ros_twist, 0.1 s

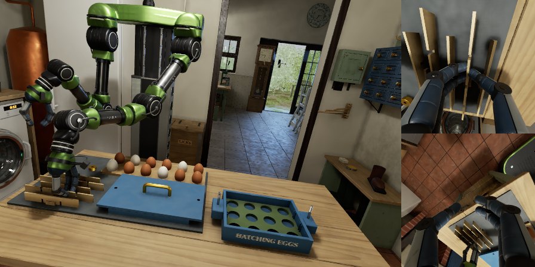R 468 -304 179, 11 -8 -99, -82 56 -14, 25, tips 0 -22 145, 12 20 146, -12 20 146. L 686 -38 38, -11 0 -99, 99 1 -11, 0, tips 0 8 144, 12 -8 146, -12 -8 146. Base. Camera 1278 411 501, -95 -5 -32, -9 99 12

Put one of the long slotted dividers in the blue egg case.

right_twist: {linear: {x: 0.000, y: 0.000, z: 0.000}, angular: {x: 0.00, y: 0.00, z: 0.00}}
right_gripper: {position: 0.025}
right_thumb: {thumb_x: 0.000, thumb_y: 0.000, thumb_z: 0.000}
right_index: {index_x: 0.000, index_y: 0.000, index_z: 0.000}
right_middle: {middle_x: 0.000, middle_y: 0.000, middle_z: 0.000}
left_twist: {linear: {x: -0.009, y: -0.002, z: 0.110}, angular: {x: 0.00, y: 0.00, z: 0.00}}
left_gripper: {position: 0.000}
left_thumb: {thumb_x: 0.000, thumb_y: 0.000, thumb_z: 0.000}
left_index: {index_x: 0.000, index_y: 0.000, index_z: 0.000}
left_middle: {middle_x: 0.000, middle_y: 0.000, middle_z: 0.000}
cmd_vel: {linear: {x: 0.000, y: 0.000}, angular: {z: 0.00}}
